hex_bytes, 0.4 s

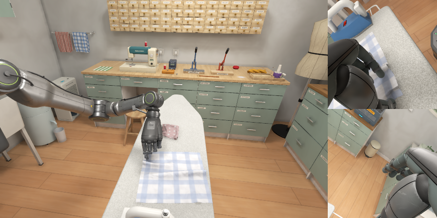R 51 -98 208, 0 100 0, 99 0 -14, 114, tips 18 -13 147, 25 124 148, 5 125 149, -15 125 145, -33 123 122. L -68 558 596, 0 100 0, 6 0 100, 29, tips 18 -23 148, 18 -88 149, 8 -52 88, -12 -48 79, -26 -47 71. Camera 1469, 0 48 88, 100 -1 0

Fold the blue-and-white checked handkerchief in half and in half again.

8008008008008008000008008008008008008008008008008008008008008008007FF805856800800800BDE800800800800800800800800800800800800800800800
